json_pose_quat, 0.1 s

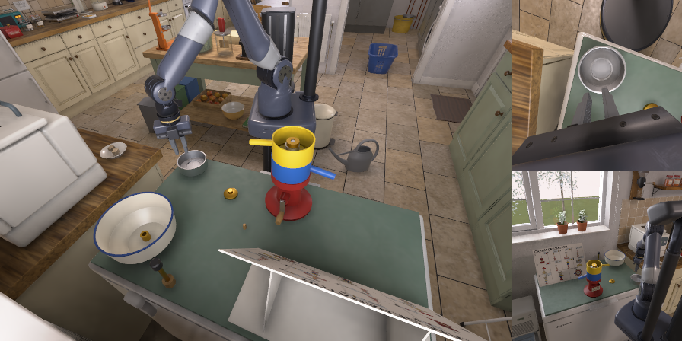R 374 -309 128, -1 1 -100, -34 94 1, 22. Base. Camera 991 58 645, -71 -12 -69, -12 99 -5
{"arm": {"position": [0.374, -0.309, 0.128], "rotation": [0.003, 0.173, -0.985, -0.004], "gripper": 0.022}, "base": [0.000, 0.000, 0.000]}

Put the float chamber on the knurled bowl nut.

{"arm": {"position": [0.363, -0.336, 0.103], "rotation": [0.001, 0.168, -0.986, -0.001]}}
